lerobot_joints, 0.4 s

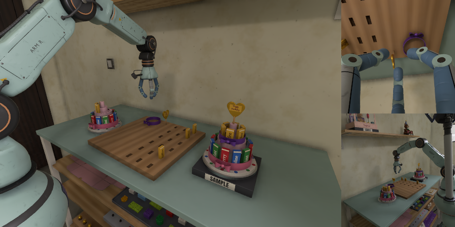R joints -1 35 74 0 64 -49, 600 13 1070, 4 0 -100, 63 77 3, 34, tips 0 -25 146, 22 13 146, -21 13 146. Torso joints 311. Base. Camera -73 -555 1286, 79 51 -34, 55 -84 0
{"j1.pos": -1.3, "j2.pos": 34.8, "j3.pos": 73.5, "j4.pos": -0.2, "j5.pos": 64.2, "j6.pos": -49.2, "grip.pos": 24, "thumb_x.pos": 0.0, "thumb_y.pos": -25.1, "thumb_z.pos": 146.2, "index_x.pos": 22.1, "index_y.pos": 12.6, "index_z.pos": 146.4, "middle_x.pos": -21.5, "middle_y.pos": 12.7, "middle_z.pos": 146.4, "t1.pos": 311.4, "forward.pos": 0.0, "left.pos": 0.0, "turn_left.pos": 0.0}

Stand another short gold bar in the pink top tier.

{"j1.pos": 9.9, "j2.pos": 45.0, "j3.pos": 56.6, "j4.pos": 1.5, "j5.pos": 69.0, "j6.pos": -81.8, "grip.pos": 24, "thumb_x.pos": 0.0, "thumb_y.pos": -25.2, "thumb_z.pos": 146.1, "index_x.pos": 21.9, "index_y.pos": 12.4, "index_z.pos": 146.4, "middle_x.pos": -21.4, "middle_y.pos": 12.6, "middle_z.pos": 146.2, "t1.pos": 311.4, "forward.pos": 0.0, "left.pos": 0.0, "turn_left.pos": 0.0}
